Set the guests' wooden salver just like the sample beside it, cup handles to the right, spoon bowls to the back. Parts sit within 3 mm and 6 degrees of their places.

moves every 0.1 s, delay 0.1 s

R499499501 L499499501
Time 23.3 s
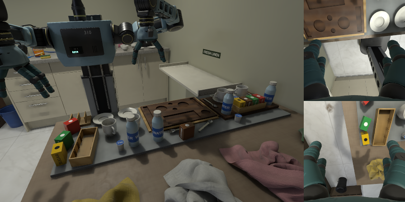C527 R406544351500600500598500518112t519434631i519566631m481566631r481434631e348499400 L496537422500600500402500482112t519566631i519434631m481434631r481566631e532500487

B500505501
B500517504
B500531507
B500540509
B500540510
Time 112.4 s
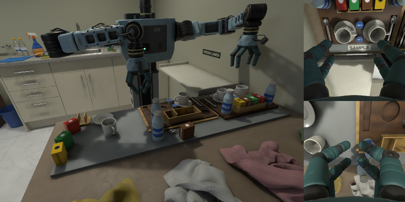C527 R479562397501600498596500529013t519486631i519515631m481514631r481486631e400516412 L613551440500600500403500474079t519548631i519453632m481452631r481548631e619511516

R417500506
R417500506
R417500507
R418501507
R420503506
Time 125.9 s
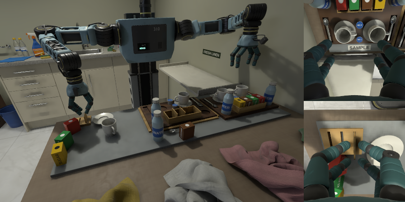C527 R419588400500600500596500529013t519486631i519514631m481515630r481486631e371511455 L613551440500600500403500474079t519548631i519453632m481452631r481548631e619510515

R500514501
R500511501
hold
hold
hold
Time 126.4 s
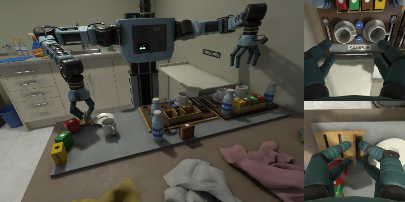C527 R420593400499600499596501529013t519486631i519514631m481515630r481486631e371512454 L613551440500600500403500474079t519548631i519453632m481452631r481548631e619510515

Rt500504500i500496500m500496500r500504500
hold
Rt500504500r500504500
Rt500504500i500496500m500496500r500504500
Rt500504500r500504500
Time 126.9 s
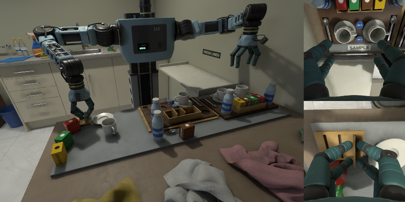C527 R420593400499600499596501529004t519490631i519510631m481511630r481490631e371512454 L613551440500600500403500474079t519548631i519453632m481452631r481548631e619510515

Rt500504500i500496500m500496500r500504500
Rt501500500i500501500m500501500r500500501
Rt500503498i500494497m500494497r500506497
Rt500507496i500488494m500488494r500512494
Rt500510495i500484493m500484493r500516492
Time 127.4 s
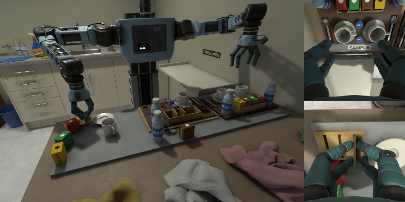C527 R420593400499600499596501529000t519493630i519508630m481508630r481493630e371512454 L613551440500600500403500474079t519548631i519453632m481452631r481548631e619510515

Ri500485493m500486493r500514493
R500497501
R500494501
R499490501m500487494
R499487501
R499485500
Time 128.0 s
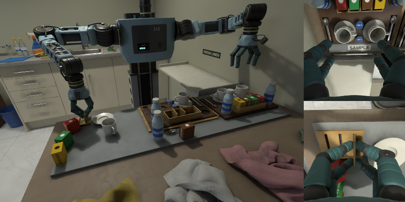C527 R419590400499600499596501529000t519493630i519508630m481508630r481493630e371511455 L613551440500600500403500474079t519548631i519453632m481452631r481548631e619510515

R500486501
R500490501
hold
hold
hold
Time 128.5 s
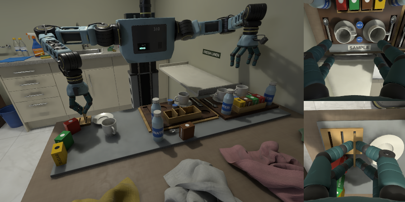C527 R419586400499600499596501529000t519493630i519508630m481508630r481493630e371511456 L613551440500600500403500474079t519548631i519453632m481452631r481548631e619510515

R501490501
R503477500
R511461500
R522451500
R538448500
R552450499
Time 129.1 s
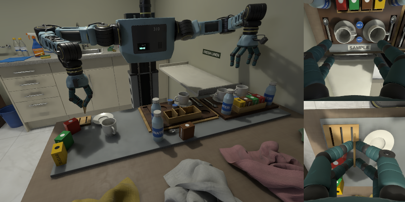C527 R424573400499600499596501529000t519493630i519508630m481508630r481493630e371511453 L613551440501600500403500474079t519548631i519453632m481452631r481548631e619510515

R563458499
R570467499500499499500
R574475499e537503428 Le499500500
R577482499e547501429
R578487499e556498431
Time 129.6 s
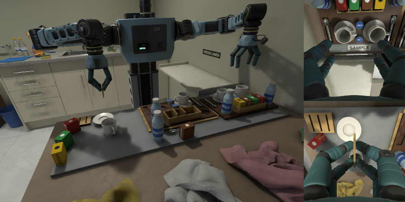C527 R452557400499600499596501530000t519493630i519508630m481508630r481493630e385513426 L613551440501600500403501474079t519548631i519453632m481452631r481548631e619510515

R579491500e564498437
R580494500e569497446 Le500499500
R580497500499500499500e573496455
R580499499
R580502499499499499500
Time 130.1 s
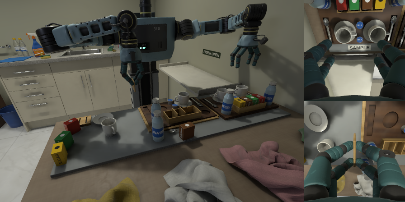C527 R486554401499600499595501530000t519493630i519508630m481508630r481493630e415512404 L613551440501600500403501474079t519548631i519453632m481452631r481548631e619510516

R579505499
R578510500
R577516500
R574523500e572506503
R568533499t499508496r501515492e565508508
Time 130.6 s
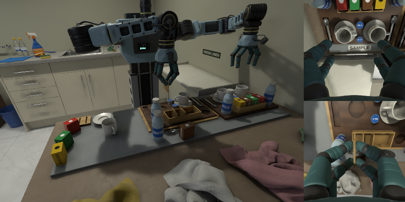C527 R521558402498600499595502530000t519493630i519508630m481508630r481493630e448513401 L614551440501600500403500474079t519548631i519453632m481452631r481548631e619510516

R558542499e556514512 Le500499499
R541546499498500498500
R525546500
R511539501
R504529501
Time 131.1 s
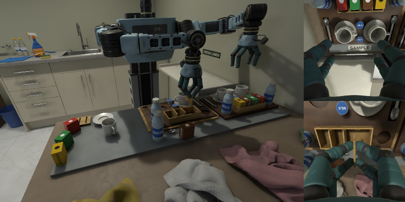C527 R541576402499600499595502530000t518493630i519508630m481508630r481493630e465520406 L614551440500600500403500474079t519548631i519453632m481452631r481548631e619510516

R501516500
R500507501
hold
hold
hold
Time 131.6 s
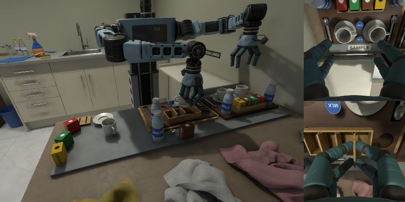C527 R542582402500600498595501530000t518493630i519508630m481508630r481493630e465522406 L614551440500600500403500474079t519548631i519453632m481452631r481548631e619510516

hold
hold
R498499500
hold
hold
R498499501
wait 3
R499500500
R498501500
R498504501
R498506501
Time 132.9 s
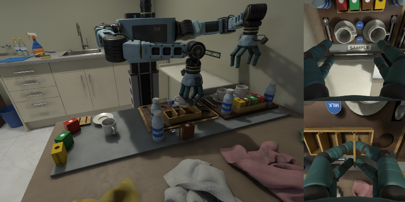C527 R541582402500600498595501530000t518493630i519508630m481508630r481493630e465522406 L614551440500600500403500474079t519548631i519453632m481452631r481548631e619510516

R499508501
R499508501
R499506501
hold
hold
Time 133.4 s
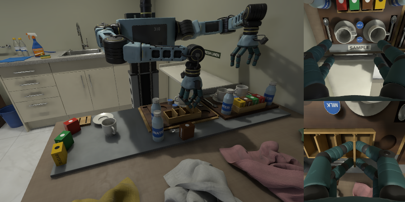C527 R541585402500600498595501530000t518493630i519508630m481508630r481493630e465524406 L614551440500600500403500474079t519548631i519453632m481452631r481548631e619510516

hold
R499503501
R499508501
R499511501
R498512500
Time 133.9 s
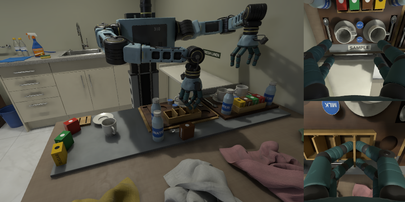C527 R541587402500600498595501530000t518493630i519508630m481508630r481493630e465525407 L614551440500600500403500474079t519548631i519453632m481452631r481548631e619510516

R498510500
R499507501t500506498i500489495m500489495r500511495
R499504501t500502499i500496498m500496498r500504498
Rt500499500i500501500m500501500r500499500
Rt500497500i500503500m500503500r500497500
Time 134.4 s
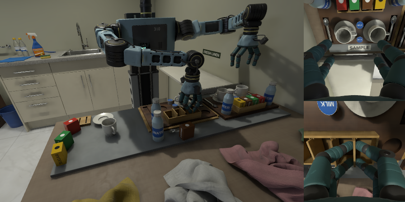C527 R541591402500600498595501530001t518492630i519509630m481509630r481492631e465526407 L614551440500600500403500474079t519548631i519453632m481452631r481548631e619510516

Rt500496500i500504500m500504500r500496500
hold
Rt500497500r500497500
Rt500498500i500502500m500502500r500497500
R499498501t500498501i500502501m500502501
R499491501
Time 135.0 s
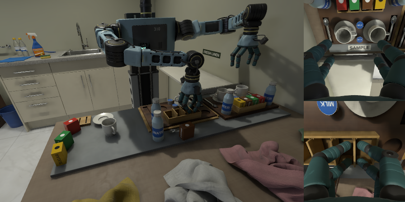C527 R541591402500600498595501530010t518487630i519513630m481513630r481487631e465526407 L614551440500600500403500474079t519548631i519453632m481452631r481548631e619510516

R498482500
R494468498t500499500
R487456495t500494500i500506500m500506500r500494501e488478493
R473449488t500484500i500516500m500516500r500484501e476473489
R458450482500499500500r500485500
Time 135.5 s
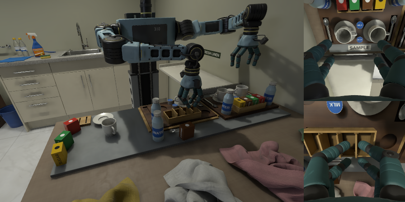C527 R539579401500600498595501530019t518482631i519517631m481517631r481484631e461520404 L614551440500600500403500474079t519548631i519453632m481452631r481548631e619509516

R444458476
R436466471501499500500
R431476469501499501500
R429482468501498501500
R428487468e443495505
